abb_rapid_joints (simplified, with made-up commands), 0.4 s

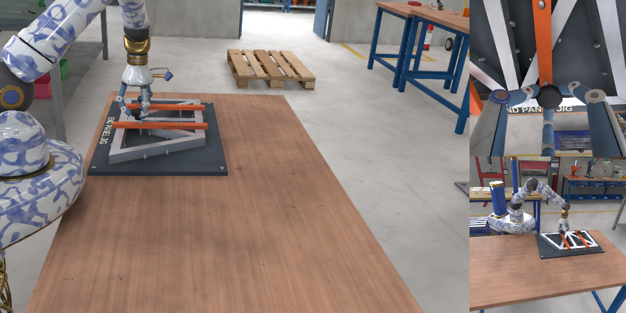R joints 20 43 44 99 -36 53 -150, 530 100 92, -1 1 -100, -99 -16 1, 36, tips 0 -23 145, 24 14 146, -22 14 145. Torso joints 575. Base. Camera -467 -913 604, 76 50 -42, 57 -82 6
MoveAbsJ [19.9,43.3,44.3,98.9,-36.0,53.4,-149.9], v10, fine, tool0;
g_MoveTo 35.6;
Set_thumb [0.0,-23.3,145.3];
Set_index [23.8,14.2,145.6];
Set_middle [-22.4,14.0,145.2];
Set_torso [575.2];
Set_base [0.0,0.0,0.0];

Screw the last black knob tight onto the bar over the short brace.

MoveAbsJ [19.3,43.6,43.8,98.1,-36.5,53.6,-149.7], v10, fine, tool0;
g_MoveTo 20.9;
Set_thumb [0.0,7.1,126.7];
Set_index [-15.6,-9.5,115.6];
Set_middle [16.1,-7.5,117.2];
